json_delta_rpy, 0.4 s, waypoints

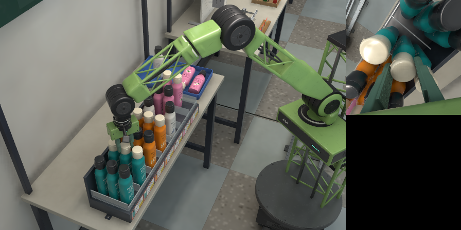R 982 -121 234, 1 0 -100, 100 -1 1, 40. Base. Camera 1342 908 1374, -36 -65 -67, -87 49 0

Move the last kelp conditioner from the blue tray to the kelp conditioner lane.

{"arm": {"position": {"x": -0.8, "y": -0.6, "z": -3.5}, "grip": 0.29}}
